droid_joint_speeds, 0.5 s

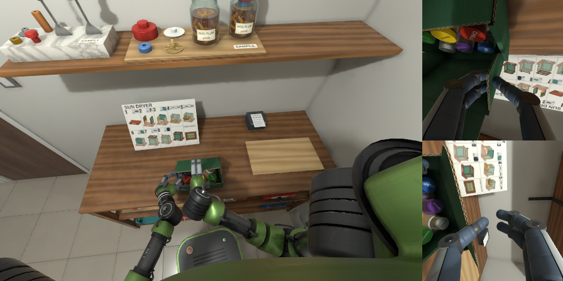R joints -55 -17 127 -31 -92 57, 428 -36 276, 96 -15 -25, 25 -3 97, 12, tips 0 -15 146, 12 15 147, -12 14 147. L joints -34 -24 107 -67 -50 -27, 464 74 139, 78 -41 -48, 46 89 -3, 0, tips 0 7 146, 12 -10 147, -12 -8 147. Torso joints 745. Base. Camera 100 -15 939, 54 -14 -83, -25 -97 0

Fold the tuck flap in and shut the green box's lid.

[-0.26, -0.10, -0.22, -0.35, 0.21, 0.43, 0.89, 0.000, -0.004, 0.001, 0.000, 0.000, 0.000, 0.000, 0.000, 0.000, 0.00, 0.00, 0.00, 0.00, 0.00, 0.00, 1.00, 0.000, 0.000, 0.000, 0.000, 0.000, 0.000, 0.000, 0.000, 0.000, 0.000, 0.000, 0.000, 0.000]
